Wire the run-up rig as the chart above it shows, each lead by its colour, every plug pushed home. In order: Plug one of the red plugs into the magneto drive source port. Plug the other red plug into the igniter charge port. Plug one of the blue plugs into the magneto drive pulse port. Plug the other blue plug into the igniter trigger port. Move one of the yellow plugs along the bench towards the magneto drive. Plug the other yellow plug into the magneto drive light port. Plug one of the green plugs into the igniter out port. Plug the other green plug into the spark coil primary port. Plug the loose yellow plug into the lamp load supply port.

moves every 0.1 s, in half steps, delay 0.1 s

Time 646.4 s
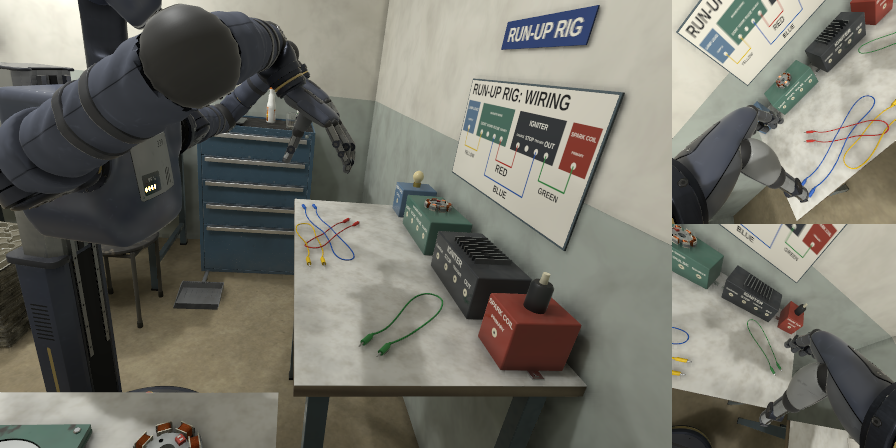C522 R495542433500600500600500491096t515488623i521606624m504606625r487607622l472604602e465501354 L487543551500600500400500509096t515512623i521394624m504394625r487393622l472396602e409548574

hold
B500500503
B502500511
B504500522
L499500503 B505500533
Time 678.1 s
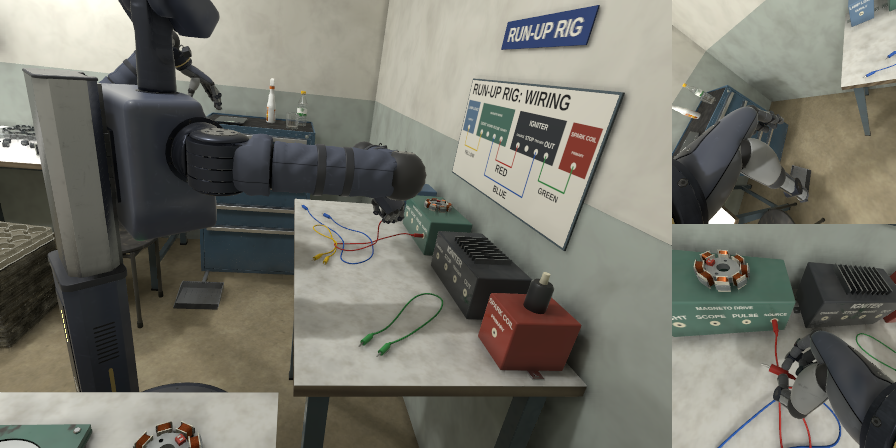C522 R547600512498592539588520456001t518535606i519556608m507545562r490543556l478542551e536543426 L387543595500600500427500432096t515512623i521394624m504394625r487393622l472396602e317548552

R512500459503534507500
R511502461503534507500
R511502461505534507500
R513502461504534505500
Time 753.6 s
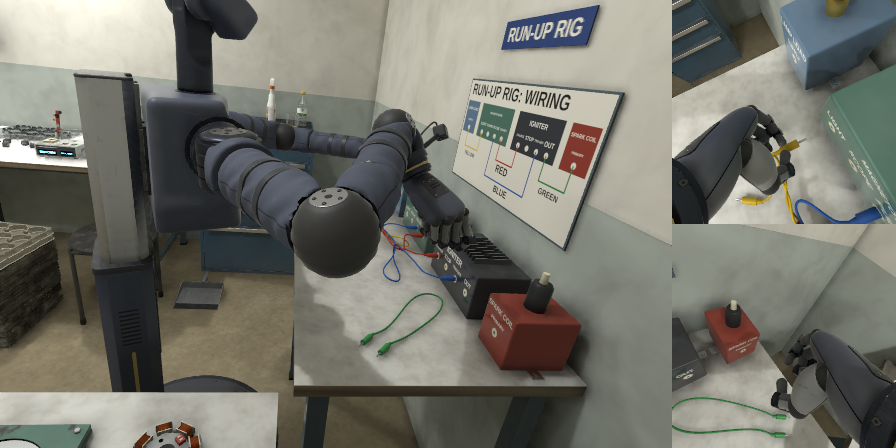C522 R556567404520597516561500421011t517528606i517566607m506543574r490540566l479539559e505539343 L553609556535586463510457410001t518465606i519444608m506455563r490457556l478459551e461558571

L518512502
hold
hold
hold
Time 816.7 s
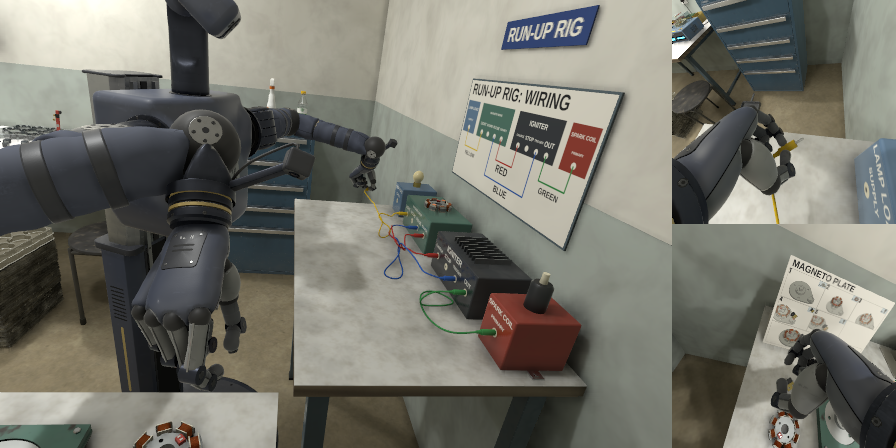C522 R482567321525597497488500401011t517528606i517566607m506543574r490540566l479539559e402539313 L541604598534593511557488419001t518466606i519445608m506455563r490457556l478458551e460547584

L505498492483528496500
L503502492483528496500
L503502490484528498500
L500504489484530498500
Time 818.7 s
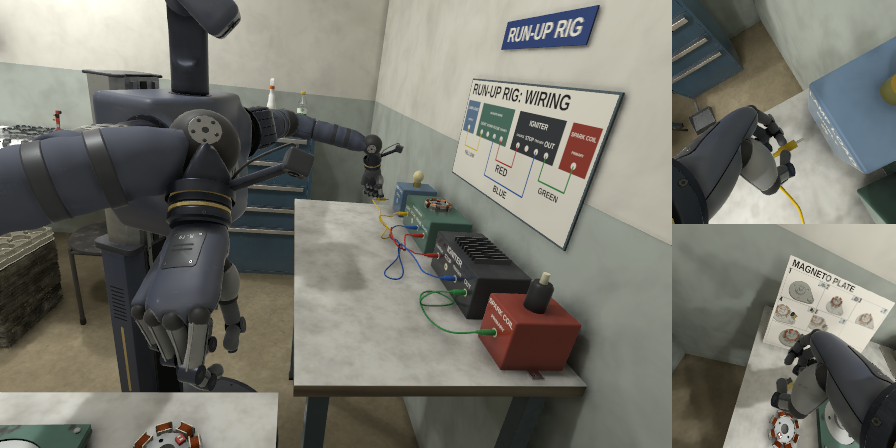C522 R482567321525597497488500401011t517528606i517566607m506543574r490540566l479539559e402539313 L552612592528588461507458410001t518466606i519445608m506455563r490457556l478458551e460547584

L522500502499508509500
L529500502
L529500502
L522500502
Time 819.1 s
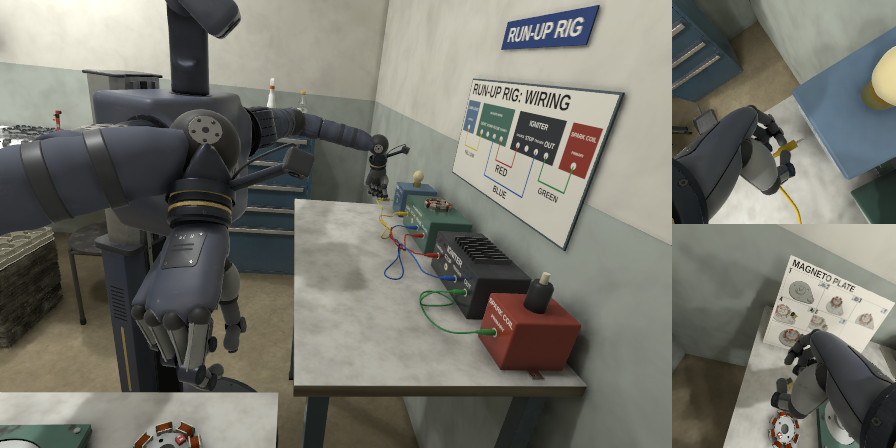C522 R482567321525597497488500401011t517528606i517566607m506543574r490540566l479539559e402539313 L557612592524588460505457410001t518466606i519445608m506455563r490457556l478458551e466546583

L513500501
L510500503
L509498501
L509498501
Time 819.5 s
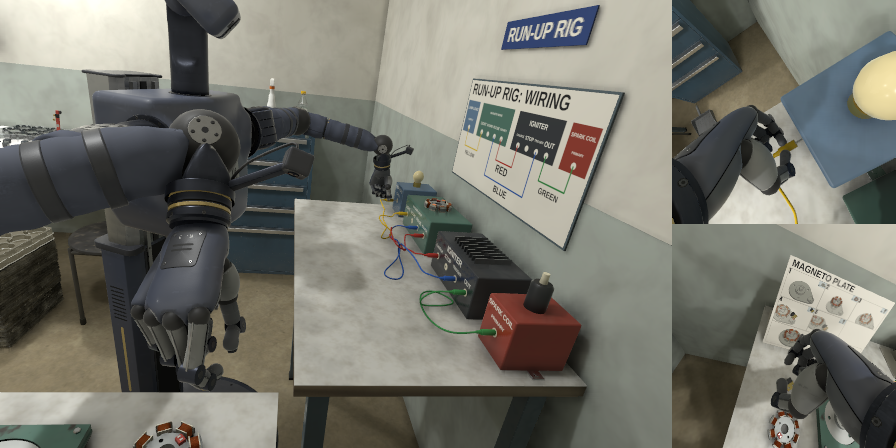C522 R482567321525597497488500401011t517528606i517566607m506543574r490540566l479539559e402539313 L560612592523588460505457410001t518466606i519445608m506455563r490457556l478458551e470545582

L507500502
hold
hold
L506498500i501507496
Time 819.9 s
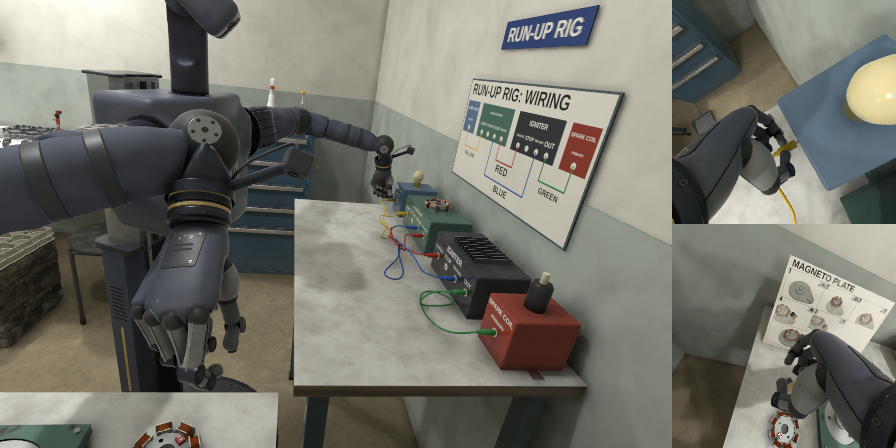C522 R481567321525597497488500401011t517528606i517566607m506543574r490540566l479539559e402539313 L561612593524588460505458410001t518466606i519445608m506455563r490457556l478458551e471544582

L509498501t501491496i501509495
L513500499500502500500t502488494i502511493
R500500500 L516500496t503486492i503513491
L518500497t503484491i503515489
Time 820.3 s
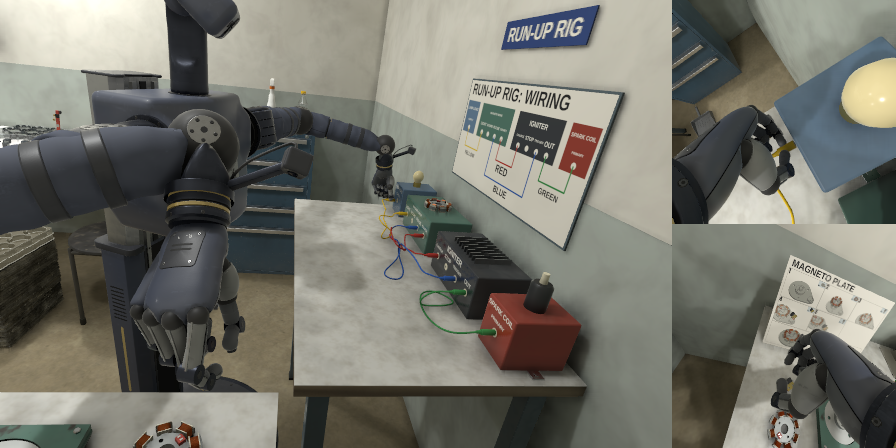C522 R481567321526597497488500401011t517528606i517566607m506543574r490540566l479539559e403539313 L562612593523588460505458410000t517465606i519445608m506455563r490457556l478458551e472544582

L516500498t503482490i504517488
L518498497t504481489i504518487
L522498496t504480488i504519485
L520500496t505480488
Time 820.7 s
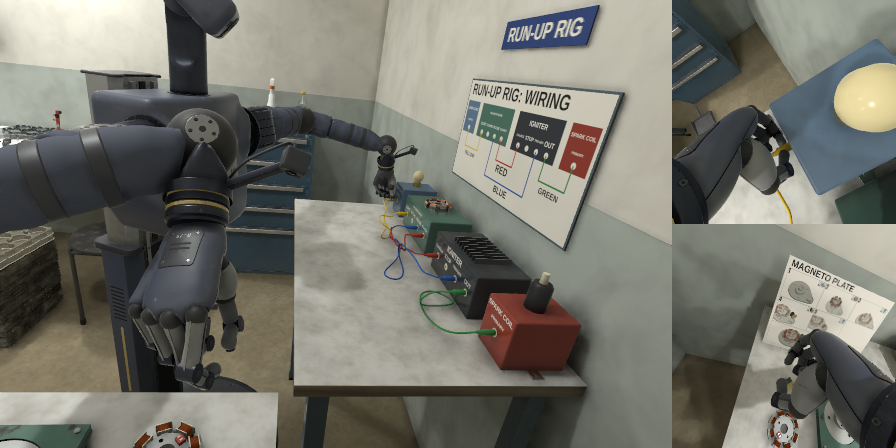C522 R481567321526597497488500401011t517528606i517566607m506543574r490540566l479539559e402539313 L563612593523589460505458410000t516465606i519444608m506455563r490457556l478458551e474543581

hold
L512500498
L513498499
L512498498
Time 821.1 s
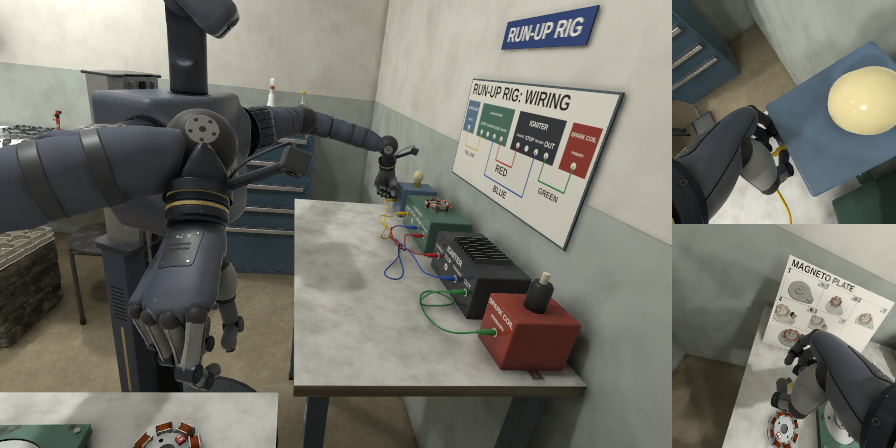C522 R481567321526597497488500401011t517528606i517566607m506543574r490540566l479539559e402539313 L564612593523589460505458410000t517464606i519444608m506455563r490457556l478458551e475543581

L510496498
L504496499
L497498499
L496498500
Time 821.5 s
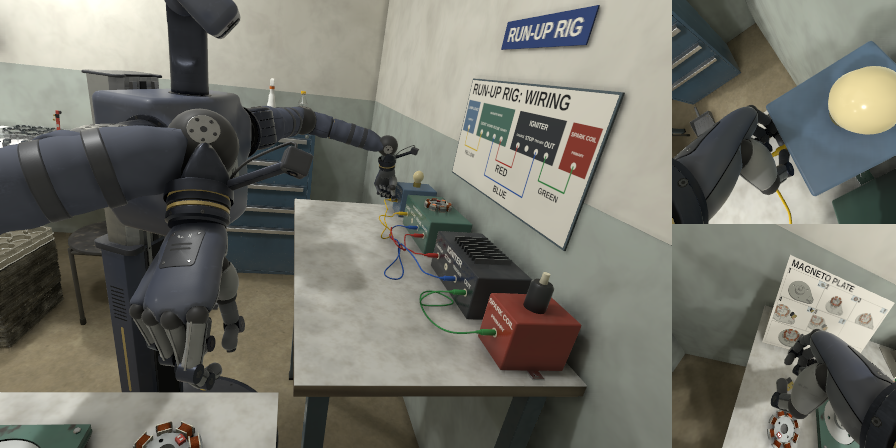C522 R481567321525597497488500401011t517528606i517566607m506543574r490540566l479539559e402539313 L564612593523588460505458410000t517464606i519444608m506455563r490457556l478458551e475543581

L496498500
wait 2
L499500498t502490495i502511494
L499498498499498498500t499500500i500501500
R500500500 L491486504t500501500i500499500
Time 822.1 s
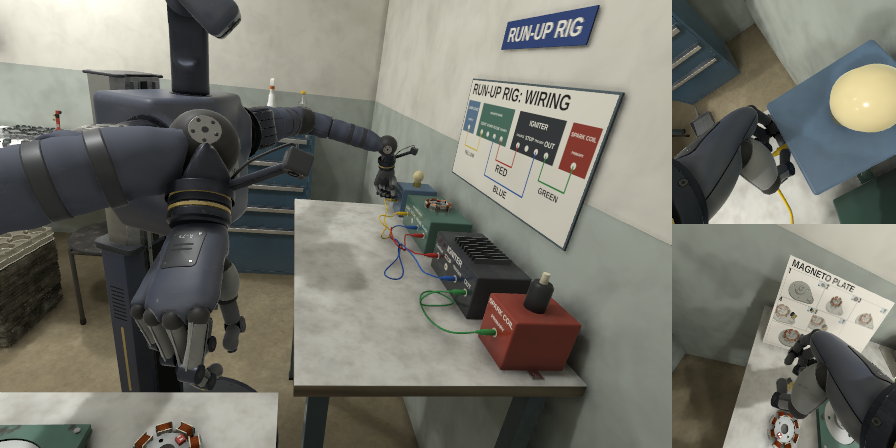C522 R481567321525597497488500401011t517528606i517566607m506543574r490540566l479539559e402539313 L564612593523588460504457410000t518464606i519444608m506455563r490457556l478458551e474544581

L479472506501498497500t500503501i500497500
L460460503500496496500t500504500i500497499e446524510
L445454496501492491500t500507501i499491500m500501504r500500503l500500502e425532512
L433452483502490489500t500504500m500502507r500501504l500501503
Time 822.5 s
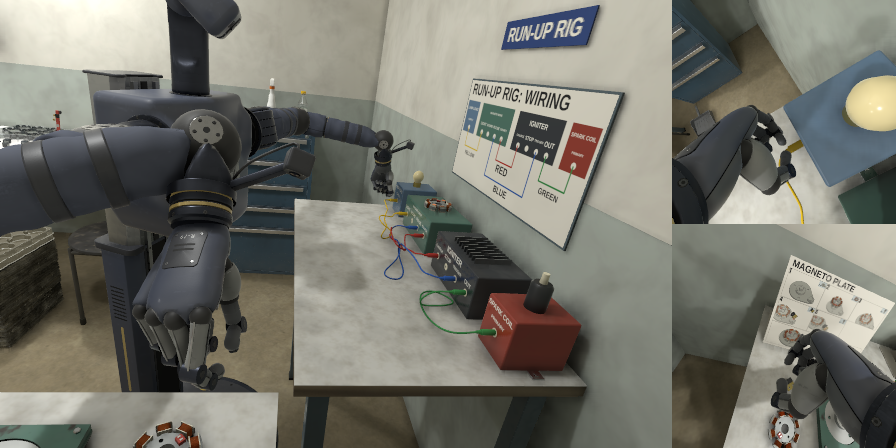C522 R482567321525597497488500401011t517528606i517566607m506543574r490540566l479539559e403539313 L559606593526588460506457410004t518468607i519442608m506455563r490457556l478458551e467546583

L432450469504492488500t499502500i499495500m500501507r500502507l501502506
L446448450510500492500m500500506
R499500498 L464448430514510499500m500499504r500500503l500500503
L481450417518518502500r500500502l500500502e494498500
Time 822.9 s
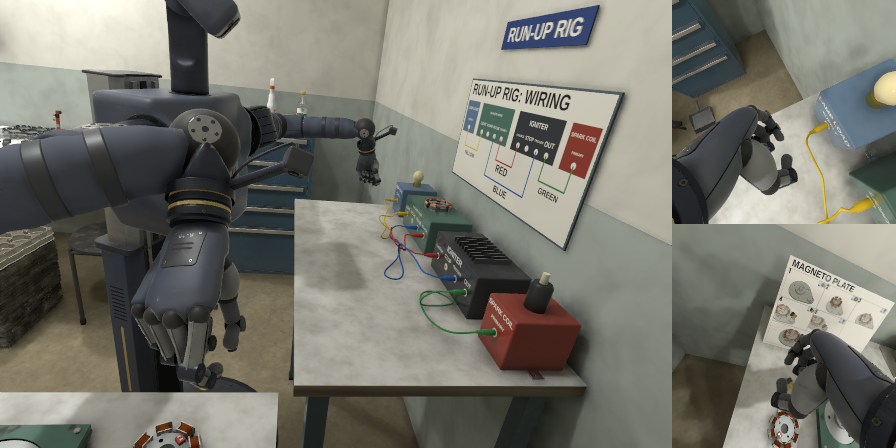C522 R481567321525597497488500401011t517528606i517566607m506543574r490540566l479539559e403539313 L546595587536587466506461408011t517472607i518434608m506457571r490459563l479460557e450551584

R502500499 L487450413519522504500m500500502r500500502e515494501
L490450407521524505500e529488502
L490450407523526504500r500500501l500500501e537488501
L490450407520526503500e541486501
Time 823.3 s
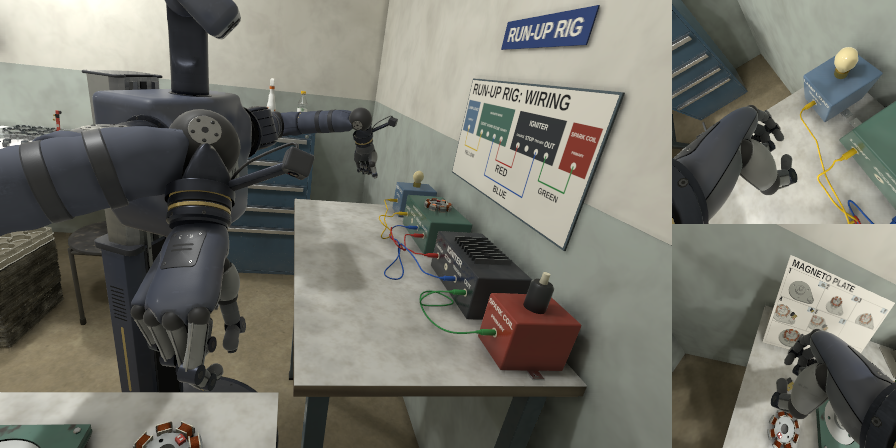C522 R482567321525597497488500401011t517528606i517566607m506543574r490540566l479539559e403539313 L541583566529593476491478403012t517472607i517434608m506457574r490459565l478460559e453550584

L491452411520524501500e551480497
L492458419517522500500e549482498
L494466436514518499500r500501501e545484495
L494482464508510499500
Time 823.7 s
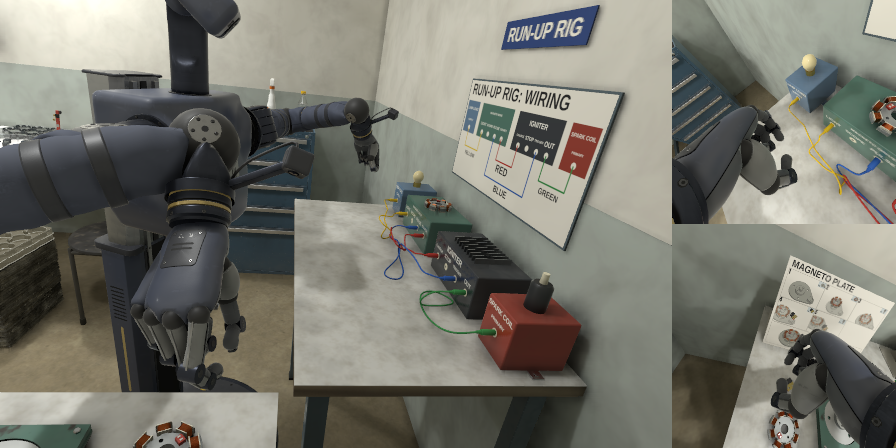C522 R482567321525597497488500401011t517528606i517566607m506543574r490540566l479539559e402539313 L539573550527595484476491403012t517472607i517434608m506457574r490459565l478460559e461546584

hold
hold
hold
hold
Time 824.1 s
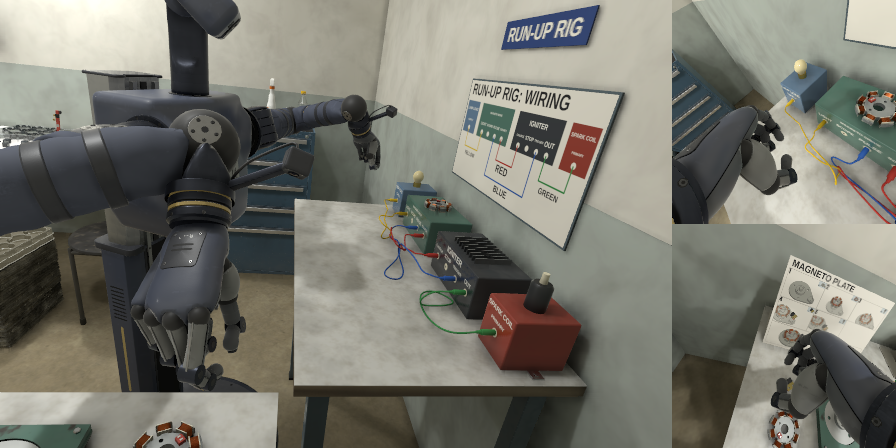C522 R481567321525597497488500401011t517528606i517566607m506543574r490540566l479539559e403540313 L538571546527595487471495404012t517472607i517434608m506457574r490460566l478460559e464545583

hold
hold
L500500500
hold
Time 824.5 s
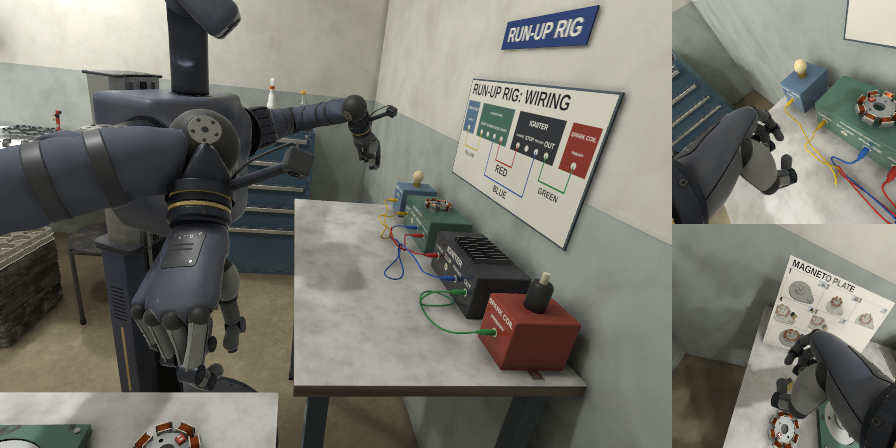C522 R482567321525597497488500401011t517528606i517566607m506543574r490540566l479539559e403540313 L538571546526595487471495404012t517472607i517434608m506457574r490460566l478460559e464546583

hold
hold
hold
hold
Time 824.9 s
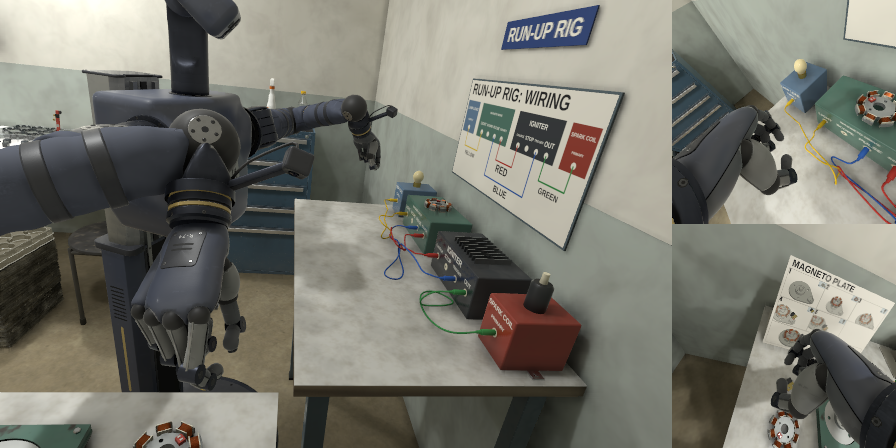C522 R482567321525597497488500401011t517528606i517566607m506543574r490540566l479539559e403540313 L538571546526595487471494404012t517472607i517434608m506457574r490460566l478460559e464545583

hold
hold
hold
hold
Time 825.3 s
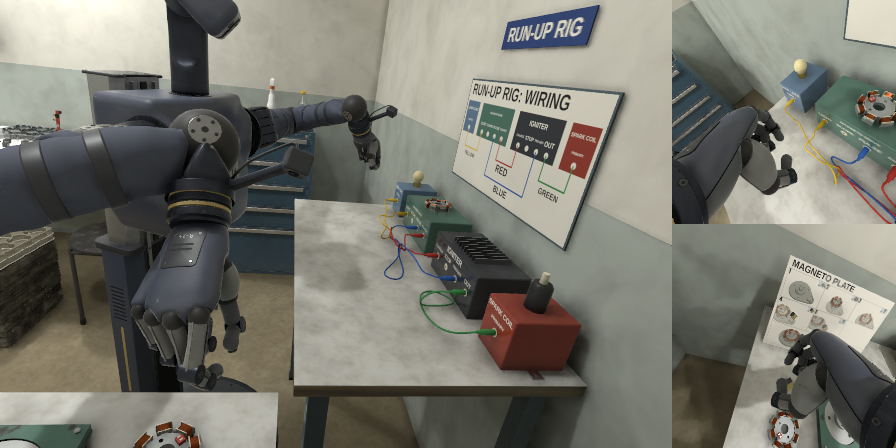C522 R482567321525597497488500401011t517528606i517566607m506543574r490540566l479539559e403540313 L538571546526595487471494404012t517472607i517434608m506457574r490460566l478460559e464545583

done
